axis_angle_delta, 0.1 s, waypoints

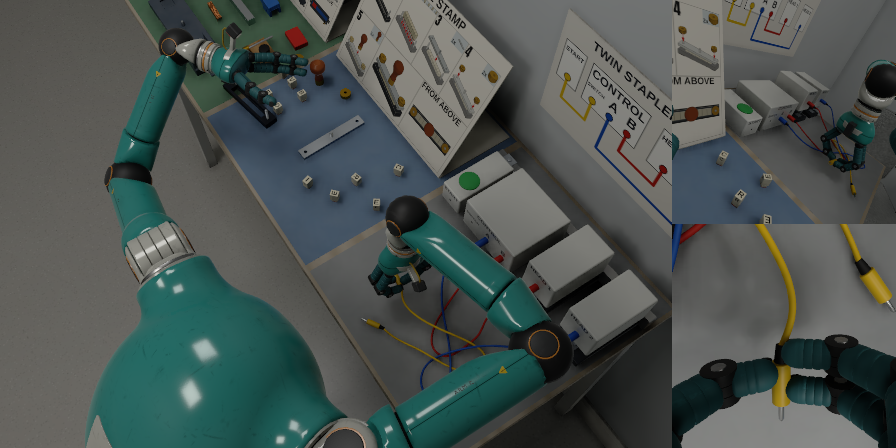R 398 -15 46, -10 -4 -99, -96 28 9, 2, tips 0 -12 129, 12 7 131, -12 8 131. L 463 375 252, 45 -89 -7, -81 -44 39, 126, tips 0 75 145, 12 -74 147, -12 -74 147. Base. Camera 16 -400 1310, 26 40 -88, 76 -65 -7

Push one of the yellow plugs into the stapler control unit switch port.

right position: 2.9 0.3 0.5; rotation: -0.12 -0.14 -0.98 22.2; gripper: 0.0; thumb: 0.0 1.7 -1.2; index: 0.0 -1.6 -1.0; middle: 0.0 -1.6 -1.0
base: 0.0 0.0 0.0
